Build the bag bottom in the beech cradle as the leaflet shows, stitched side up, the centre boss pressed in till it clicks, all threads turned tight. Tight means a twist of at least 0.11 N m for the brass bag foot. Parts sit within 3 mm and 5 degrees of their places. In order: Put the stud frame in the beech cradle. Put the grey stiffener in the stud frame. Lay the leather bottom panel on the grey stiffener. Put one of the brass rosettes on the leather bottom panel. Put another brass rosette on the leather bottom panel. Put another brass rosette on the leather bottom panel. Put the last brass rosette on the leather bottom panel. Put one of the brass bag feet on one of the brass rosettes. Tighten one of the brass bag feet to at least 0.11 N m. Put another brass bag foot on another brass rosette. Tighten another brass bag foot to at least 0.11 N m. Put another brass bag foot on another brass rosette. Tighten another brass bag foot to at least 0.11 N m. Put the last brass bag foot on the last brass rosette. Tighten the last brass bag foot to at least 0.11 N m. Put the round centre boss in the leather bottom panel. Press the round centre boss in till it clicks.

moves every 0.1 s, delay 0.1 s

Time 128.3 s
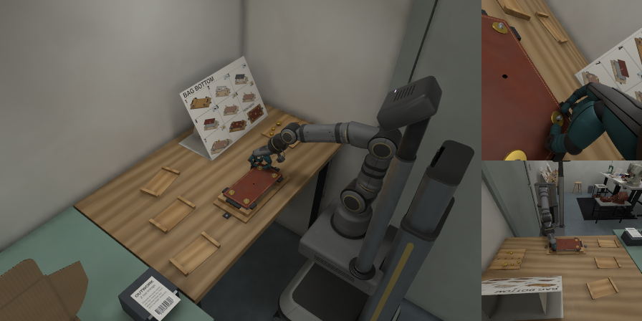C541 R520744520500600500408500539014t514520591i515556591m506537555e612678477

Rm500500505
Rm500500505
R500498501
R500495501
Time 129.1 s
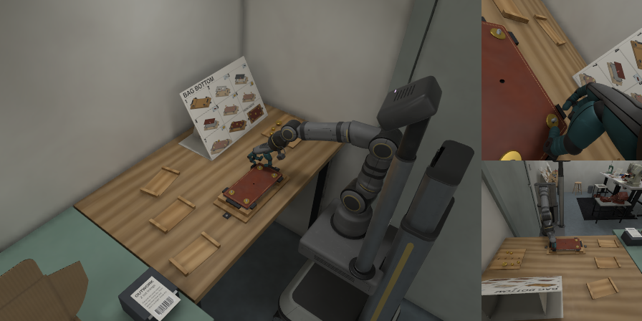C541 R520741520500600500408500539020t514517591i514562591m506537562e613678476

R499486501
hold
hold
hold
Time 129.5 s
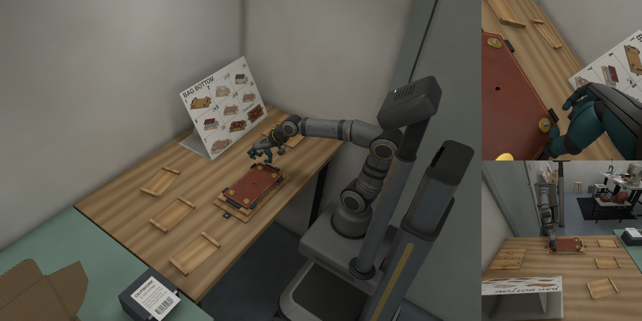C541 R520736520500600500408500539020t514517591i514562591m506537562e613678476

hold
Ri500501502m499500501
Rt500496506i500507508m499500510
Rt501486512i501517513m498511528
Rt500478512i504523511m499537540
Rt501478507i506519505m501549532
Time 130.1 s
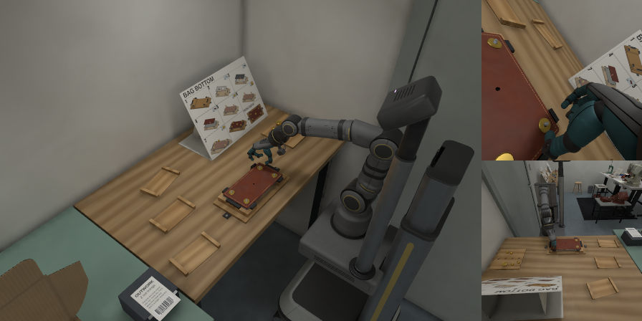C541 R520736520500600500408500539029t514512597i513570600m505537574e613678476

Rt498486501m502541515
Rt498493499i503503499m502524502
hold
hold
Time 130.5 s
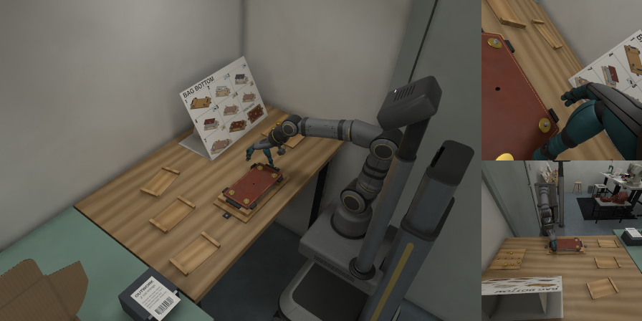C541 R520736520500600500408500539081t513490603i519589604m506588606e613678476

R502498506500501500500t500507501i500492501m500493500
R503495513500503500500t500512501i500486501m500488500
R506492527500506500500t500512501i500485501m500488500
R509491539500508500500t500512500i500488500m500489500
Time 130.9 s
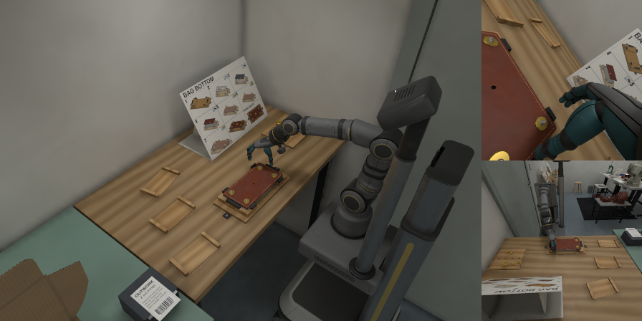C541 R521735522500600500408500540069t513498605i520578605m506581605e613678476

R512493552500510500500t500512500i500488500m500488500
R515496560500512500500t500512500i500488500m500488500
R516500565500513500500t500512500i500495500m500488500
R516502566500514500500t500504500i500495500m500495500
